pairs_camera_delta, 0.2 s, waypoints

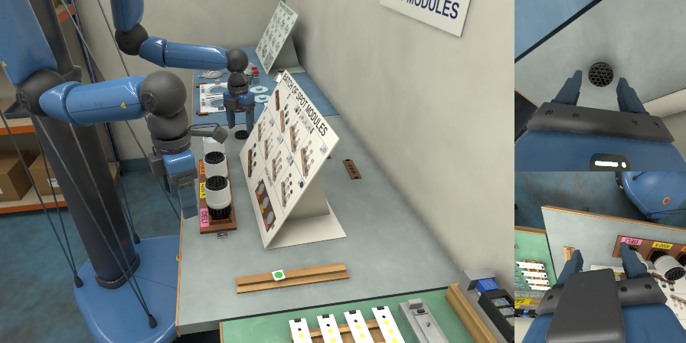R -147 57 732, 4 83 56, -46 -48 75, 71. L -56 -154 1254, 4 83 55, 86 25 -44, 64. Base. Camera 605, -4 -83 -56

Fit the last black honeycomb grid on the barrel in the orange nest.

R: position x=+0 y=+0 z=+0 rotation rx=+0.0 ry=-0.3 rz=-0.1 | L: position x=+0 y=+1 z=+0 rotation rx=+0.2 ry=+0.1 rz=-0.1 | base forward=+0 left=+0 turn_left=+0.0
